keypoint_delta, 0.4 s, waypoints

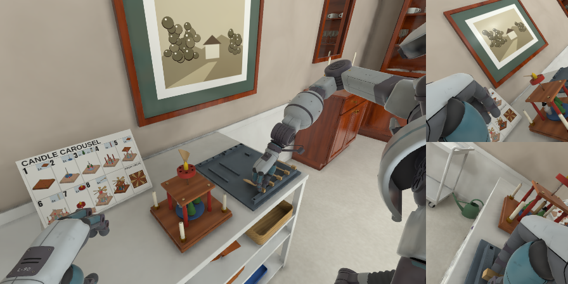R 204 610 710, -5 100 -5, -82 -7 -57, 0, tips 21 44 153, 24 71 155, 8 54 84. L -234 368 243, -7 86 51, 9 51 -85, 62, tips 22 -17 153, 30 -99 154, 6 -99 154. Camera 664, -1 47 88, 100 2 0

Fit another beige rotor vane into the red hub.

R483462495500501501501501500t502514496i502486495m500501496 L500500500500502496500498504t500500500i500500500m500500500
